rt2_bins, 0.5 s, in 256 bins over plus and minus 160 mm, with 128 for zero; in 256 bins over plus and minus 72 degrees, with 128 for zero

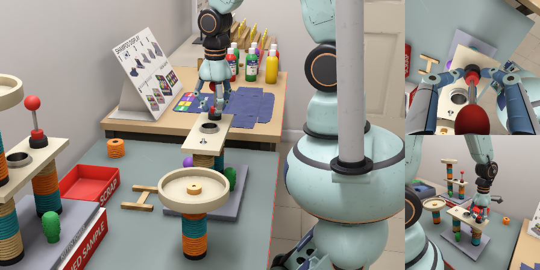R 301 -58 231, 0 0 -100, -100 -5 0, 35, tips 0 -26 147, 22 13 147, -22 13 147. Base. Camera -96 1153 706, 31 -86 -40, -94 -34 0

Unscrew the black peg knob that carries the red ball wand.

0 128 128 128 128 128 128 219 128 135 128 122 124 128 133 124 128 128 128 128
